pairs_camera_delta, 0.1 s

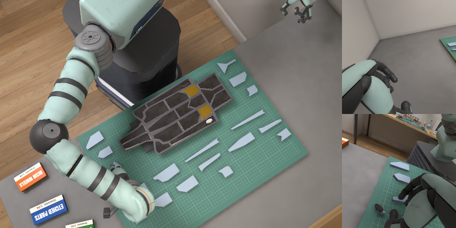R -185 219 948, -33 38 86, -27 -92 30, 13, tips 14 21 91, 14 57 92, 6 37 62. L 418 -329 1009, -27 64 72, -84 -52 14, 26, tips 13 -12 91, 13 -66 92, 6 -37 62. Base. Camera 1016, 0 -27 -96

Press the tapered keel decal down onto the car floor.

R: position x=-18 y=+7 z=-1 rotation rx=-3.4 ry=+15.9 rz=+16.5 grip=+1 thumb thumb_x=+0 thumb_y=+0 thumb_z=+0 index index_x=+0 index_y=+0 index_z=+0 middle middle_x=+0 middle_y=+0 middle_z=+0 | L: position x=-1 y=+0 z=-1 rotation rx=+0.0 ry=+0.0 rz=+0.0 grip=+1 thumb thumb_x=+0 thumb_y=+1 thumb_z=+0 index index_x=+0 index_y=+0 index_z=+0 middle middle_x=+0 middle_y=+0 middle_z=-1 | base forward=+0 left=+0 turn_left=+0.0
